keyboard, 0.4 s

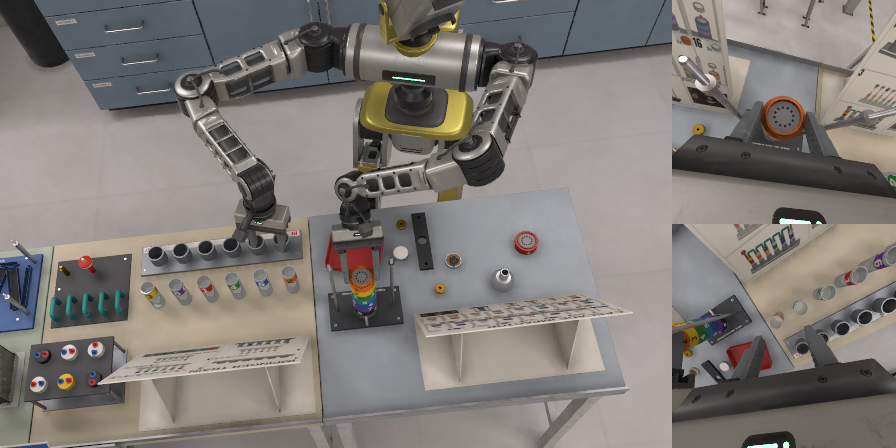R -267 1383 711, -4 98 -17, -98 0 21, 56. L -58 1425 643, 5 71 -70, -100 0 -7, 57. Base. Camera 1625, -7 88 48, 100 8 0

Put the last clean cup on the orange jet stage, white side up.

R> d3 f2 w1 L> r2 w1 z13
